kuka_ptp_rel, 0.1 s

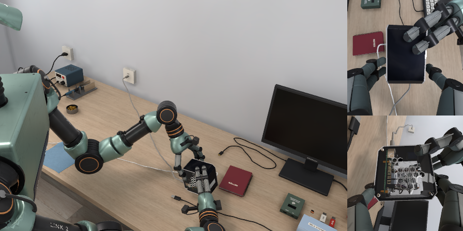R joints 35 -12 41 82 -71 -118, 614 115 122, 18 98 -4, -24 8 97, 98, tips 0 -58 146, 12 57 147, -12 57 147. L joints 23 -1 104 17 -102 48, 584 165 144, 38 -30 -88, -74 -67 -9, 80, tips 0 51 146, 12 -46 146, -12 -46 146. Torso joints 662. Camera 318 -655 915, 19 82 -54, 98 -19 5

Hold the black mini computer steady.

R: GRIP(83.5)
L: GRIP(89.1)
L: SET_thumb({thumb_x 0.0, thumb_y -1.4, thumb_z -0.3})
